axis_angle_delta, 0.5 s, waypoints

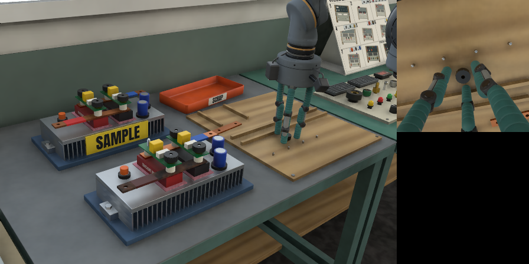R 45 -441 27, 0 1 -100, 87 49 1, 41. Camera 829 139 494, -58 -68 -45, -78 63 6

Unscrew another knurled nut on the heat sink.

position: 4.1 -0.2 6.3
